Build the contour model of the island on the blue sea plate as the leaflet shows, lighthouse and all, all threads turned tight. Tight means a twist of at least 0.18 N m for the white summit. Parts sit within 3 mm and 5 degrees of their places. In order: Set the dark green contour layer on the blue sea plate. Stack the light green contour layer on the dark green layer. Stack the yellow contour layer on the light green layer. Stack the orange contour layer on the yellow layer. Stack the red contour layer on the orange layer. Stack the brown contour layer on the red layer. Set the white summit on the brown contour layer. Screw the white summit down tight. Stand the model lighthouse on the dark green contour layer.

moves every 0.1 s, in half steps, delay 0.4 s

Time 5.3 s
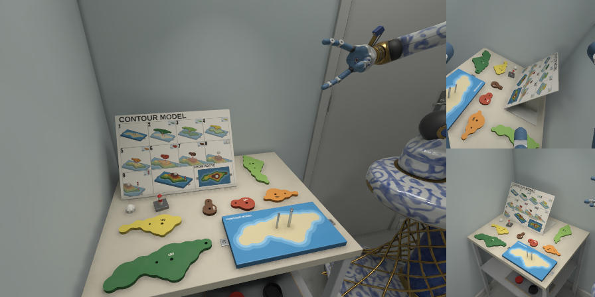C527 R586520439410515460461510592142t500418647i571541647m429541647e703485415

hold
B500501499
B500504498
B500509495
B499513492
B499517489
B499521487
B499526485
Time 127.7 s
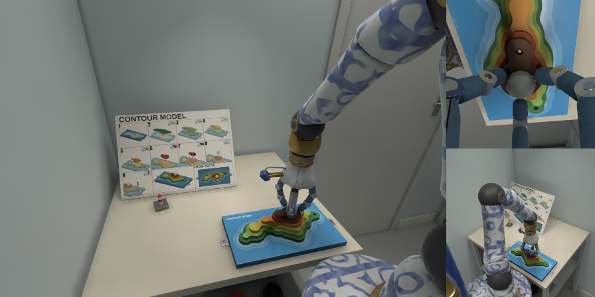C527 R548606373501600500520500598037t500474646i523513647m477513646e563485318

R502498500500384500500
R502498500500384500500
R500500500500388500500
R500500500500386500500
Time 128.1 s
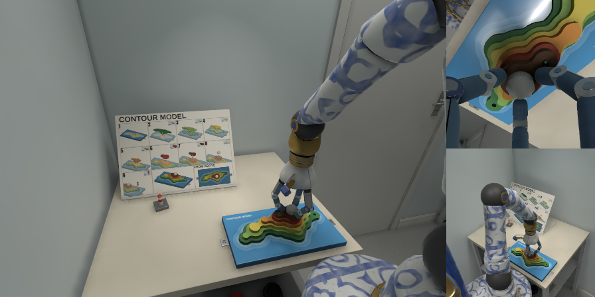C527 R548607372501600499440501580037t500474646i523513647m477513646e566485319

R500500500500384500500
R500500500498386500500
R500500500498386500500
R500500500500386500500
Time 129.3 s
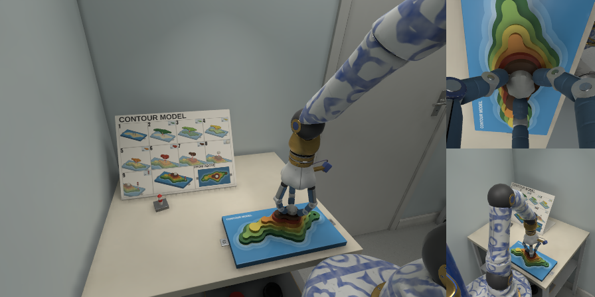C527 R548607372501600499498499400029t500478646i519511647m480511646e571484322

R500498500500508500500t500511495i485491492m515492492
R500498500500546500500t500517492i478487487m522488487
R500498500500586500500t500518491i477487486m523487486
R500498500500606500500t500519490i475487484m524485484
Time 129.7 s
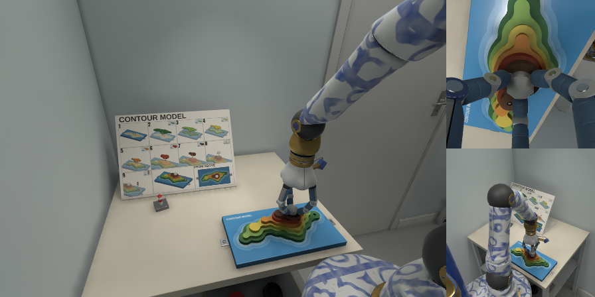C527 R548607372501600499502499400025t500479646i517510646m482510646e571484322

R500498500500612500500t500521489i472486481m526484482
R500498500500612498500t500524487i469484478m529482479
R500498500500610498500t500525486i468484476m530481477
R500496500500612500500
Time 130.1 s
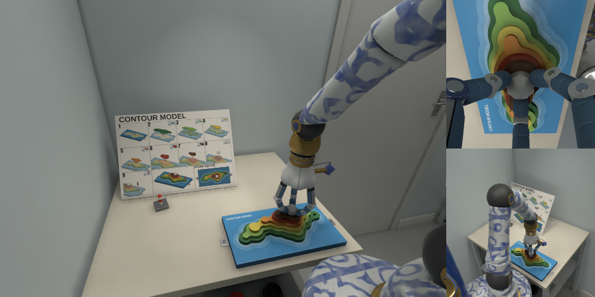C527 R548607372501600499452500412023t500480645i517509646m483510645e570484322

R500496500502612500500
R500496500502610500500
R500496500500610500500e486500493
R500496502500610500500
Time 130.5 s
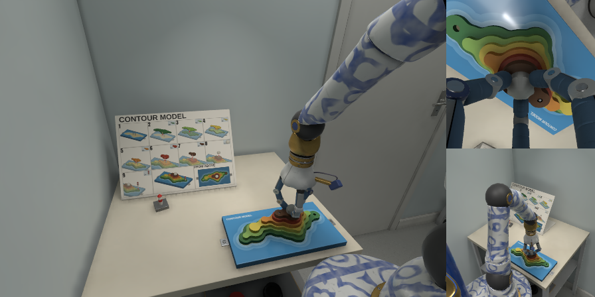C527 R548607372501600499403501475023t500481645i517509645m483510645e569484321

R500496502500612500500
R500496500500612500500
R500496500500612500500
R500496500500610498500
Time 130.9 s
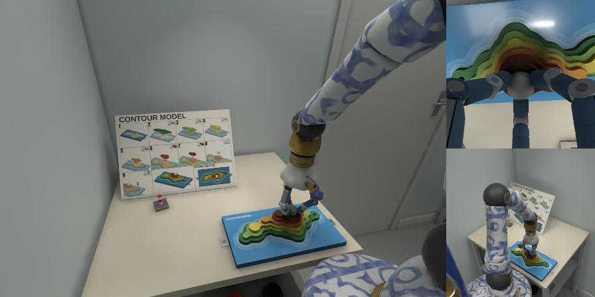C527 R548607372501600499411501545023t500481645i517509645m483510645e567484320

R500496500500610498500
R502496500500612500500i468485477m530480477
R502496500502610500500e483502487
R502496500502600500500
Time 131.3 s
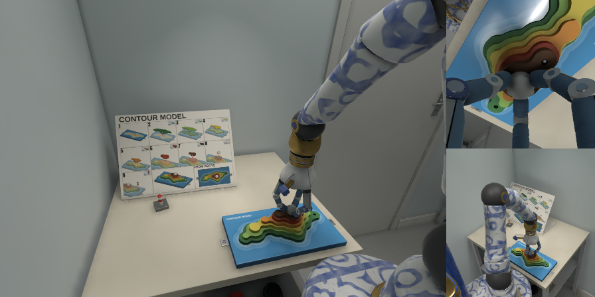C527 R548607372501600499472501596023t500481645i517509645m483510645e564485319

R500496500500586500500
R502496500500570500500t500519490i473489483m524483483
R500496500500556498500i472490483
R500496500500546500500t500522488i469488480m527481480
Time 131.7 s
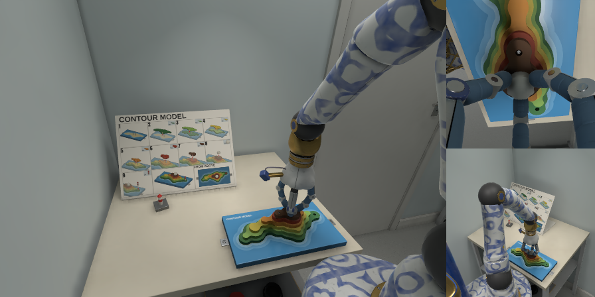C527 R548607373501600500556500583023t500481645i517509645m483510645e560485317

R500496500500536500500t500524486i466487477m529479477
R500496500500530500500m529478476
R500496500500526500500
R502496500500526500500
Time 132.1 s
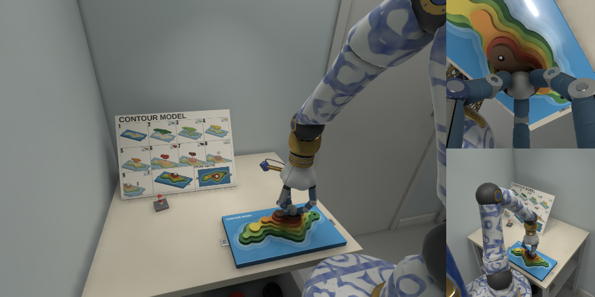C527 R548607373501600499586500551023t500481645i517508645m484511645e558486317

R500496500500526500500
R500496500500524500500i465489477
R500496500500524500500
R500496500500526500500i464490476m527476476
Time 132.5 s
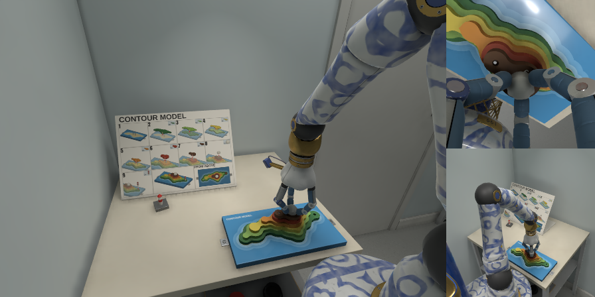C527 R548607373501600499594499533023t500481645i518508645m484511645e557486316

R500496500500526500500
R500496500500524500500
R500496500500524500500
R500496500500526500500i463492476m527475476
